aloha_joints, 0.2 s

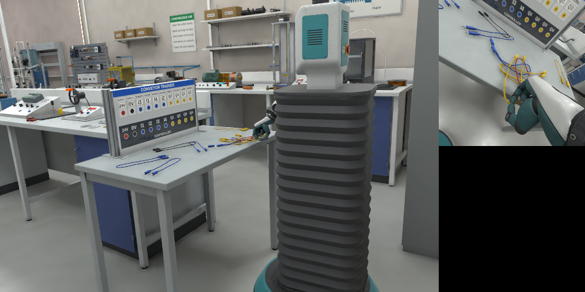R joints -17 13 108 12 -53 14, 364 -274 794, 2 14 -99, 99 -12 1, 0, tips 18 36 106, 19 49 108, 6 45 62, -10 43 55, -22 41 51. Torso joints 432. Base. Camera -364 1465 1256, 47 -85 -25, -88 -48 -6
[-0.289, 0.221, 1.892, 0.203, -0.928, 0.244, 0.00, 0.018, 0.036, 0.106, 0.019, 0.049, 0.108, 0.006, 0.045, 0.062, -0.010, 0.043, 0.055, -0.022, 0.041, 0.051, 0.432, 0.000, 0.000, 0.000]

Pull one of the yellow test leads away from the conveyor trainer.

[-0.291, 0.220, 1.891, 0.204, -0.926, 0.243, 0.00, 0.018, 0.041, 0.104, 0.021, 0.043, 0.104, 0.006, 0.044, 0.063, -0.010, 0.044, 0.055, -0.022, 0.041, 0.051, 0.432, 0.000, 0.000, 0.000]
